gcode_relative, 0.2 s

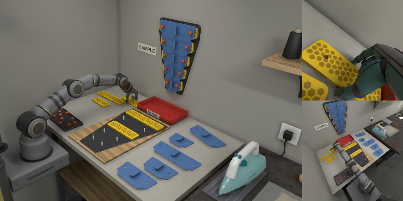R 723 42 12, 3 14 -99, 99 -12 1, 37, tips 13 5 104, 13 73 106, 5 36 62. Base. Camera -373 -1127 809, 66 60 -44, 69 -72 4

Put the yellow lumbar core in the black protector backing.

G91 G1 X-0.6 Y0.6 Z3.5 A0.0 B0.0 C0.0 S20.5
M100 (thumb) 0.2 2.4 -0.1
M100 (index) 0.0 -1.9 0.0
